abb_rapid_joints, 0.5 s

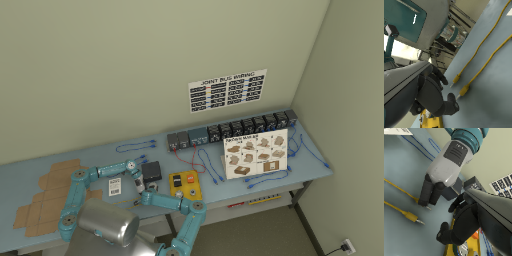R joints 69 9 -91 104 26 -88 71, 426 49 77, 5 -13 -99, 93 37 0, 17, tips 17 25 106, 17 69 107, 6 43 74. L joints 75 37 -91 83 118 -70 -119, 433 119 57, 17 -28 -94, 85 53 0, 14, tips 17 -26 107, 17 -68 108, 6 -43 74. Torso joints 351. Base. Camera -79 -425 1492, 59 23 -78, 31 -95 -5
T_ROB_R: MoveAbsJ [69.2,8.9,-90.7,104.2,26.4,-87.6,71.1], vmax, fine, tool0;
T_ROB_R: g_MoveTo 16.5;
T_ROB_R: Set_thumb [17.0,24.6,106.3];
T_ROB_R: Set_index [17.4,69.0,107.1];
T_ROB_R: Set_middle [6.4,43.1,73.7];
T_ROB_L: MoveAbsJ [75.2,36.9,-90.6,83.2,118.1,-70.1,-119.4], vmax, fine, tool0;
T_ROB_L: g_MoveTo 14.1;
T_ROB_L: Set_thumb [17.4,-26.5,106.9];
T_ROB_L: Set_index [17.5,-67.7,108.0];
T_ROB_L: Set_middle [6.3,-43.4,74.5];
Set_torso [351.2];
Set_base [0.0,0.0,0.0];

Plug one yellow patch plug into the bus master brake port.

T_ROB_R: g_MoveTo 17.1;
T_ROB_R: Set_thumb [16.9,24.6,106.3];
T_ROB_R: Set_index [17.3,68.8,107.4];
T_ROB_R: Set_middle [6.4,43.5,73.0];
T_ROB_L: MoveAbsJ [73.5,36.5,-90.7,82.4,117.1,-68.7,-120.3], vmax, fine, tool0;
T_ROB_L: g_MoveTo 14.2;
T_ROB_L: Set_thumb [17.4,-25.6,106.4];
T_ROB_L: Set_index [17.5,-67.6,108.0];
T_ROB_L: Set_middle [6.3,-43.7,74.8];
